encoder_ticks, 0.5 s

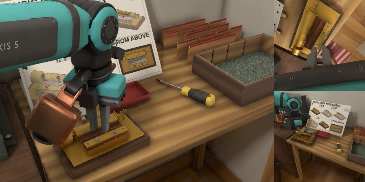R joints -8 0 105 1 75 165, 642 105 98, 0 0 -100, 39 -92 0, 15. Camera 305 -272 524, 64 52 -56, 62 -78 -2
1955,2045,3239,2062,2905,3926,15

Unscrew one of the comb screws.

1943,2047,3272,2053,2867,3940,15
